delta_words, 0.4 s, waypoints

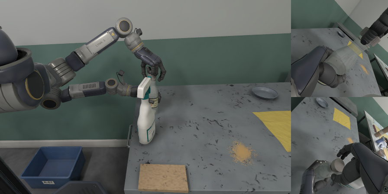R 12 351 682, -2 100 1, 95 2 -32, 53, tips 15 13 125, 24 81 125, 6 81 125, -10 41 66, -21 39 60. L 24 468 669, 64 25 -73, -75 0 -66, 26, tips 15 -23 122, 21 -64 124, 4 -66 124, -12 -70 121, -28 -81 110. Camera 560, -3 56 83, 100 5 0

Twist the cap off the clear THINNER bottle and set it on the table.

R right 1 near 1 tipnear 1 cw 25 open 1t500500500i500500500m500501501r500500499l500500500 L right 0 tipaway 0 close 15t503476494i499515495m500505498r500507498l500500500
